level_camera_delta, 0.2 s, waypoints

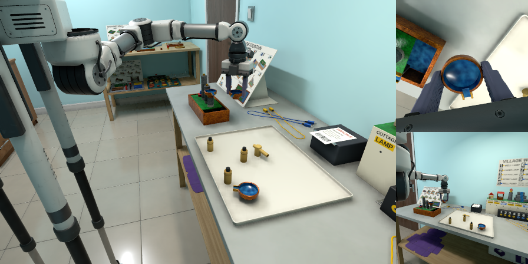R 141 315 892, 0 100 0, 86 0 -51, 54. Base. Camera 1262, -2 48 88, 100 4 0

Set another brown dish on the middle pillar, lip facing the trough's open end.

R460479548500458501488 B500500500
